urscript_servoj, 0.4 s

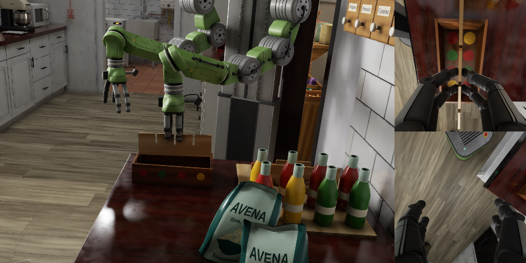R joints 24 -34 90 50 129 135 44, 418 -350 165, 0 0 -100, 49 87 0, 126, tips 18 -74 147, 18 74 147, -18 74 147, -18 -74 147. L joints -24 18 40 48 125 139 -4, 550 -1 146, -2 4 -100, 90 44 0, 0, tips 18 7 146, 18 -9 146, -18 -8 146, -18 7 146. Torso joints 830. Base. Camera 1609 632 604, -84 -43 -33, -48 88 6
servoj([0.4250, -0.5950, 1.5785, 0.8779, 2.2582, 2.3622, 0.7752]) # right
rq_move(0) # right
set_thumb([0.018, -0.074, 0.147]) # right
set_index([0.018, 0.074, 0.147]) # right
set_middle([-0.018, 0.074, 0.147]) # right
set_ring([-0.018, -0.074, 0.147]) # right
servoj([-0.4145, 0.3200, 0.6949, 0.8354, 2.1867, 2.4188, -0.0670]) # left
rq_move(255) # left
set_thumb([0.018, 0.007, 0.146]) # left
set_index([0.018, -0.009, 0.146]) # left
set_middle([-0.018, -0.008, 0.146]) # left
set_ring([-0.018, 0.007, 0.146]) # left
set_torso([0.830])
set_base([0.000, 0.000, 0.0000])

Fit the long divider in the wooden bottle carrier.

servoj([0.4256, -0.5961, 1.5790, 0.8786, 2.2584, 2.3623, 0.7746]) # right
servoj([-0.4276, 0.3612, 0.6416, 0.8129, 2.2004, 2.3811, -0.0290]) # left
set_thumb([0.018, -0.003, 0.141]) # left
set_index([0.018, 0.008, 0.138]) # left
set_middle([-0.018, 0.007, 0.138]) # left
set_ring([-0.018, -0.008, 0.138]) # left
